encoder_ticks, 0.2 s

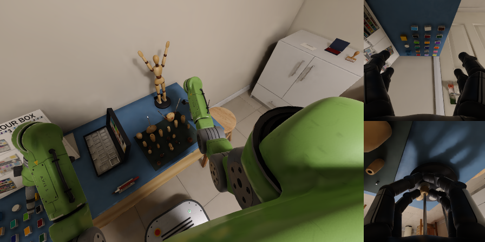R joints 19 21 24 53 120 132 163, 524 -395 775, -18 -14 -97, 61 -79 0, 0, tips 19 -10 144, 18 5 143, -18 15 146, -18 -15 146. L joints 0 -32 90 61 27 -157 54, 427 342 975, -5 58 -81, -100 -9 0, 125, tips 18 70 147, 18 -70 146, -18 -70 147, -18 70 147. Torso joints 678. Base. Head -29 54. Camera 97 -36 1515, 51 -28 -81, -49 -87 0
2259,2288,2324,2647,3417,3553,3903,0,19,-10,144,18,5,143,-18,15,146,-18,-15,146,2046,1682,3076,2741,2358,265,2657,125,18,70,147,18,-70,146,-18,-70,147,-18,70,147,678,0,0,2048,1717,2667

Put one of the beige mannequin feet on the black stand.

2259,2287,2325,2648,3416,3554,3902,6,19,-14,145,18,12,145,-18,13,145,-18,-12,145,2046,1682,3076,2741,2358,265,2657,124,18,70,147,18,-70,146,-18,-70,147,-18,70,147,678,0,0,2048,1717,2667
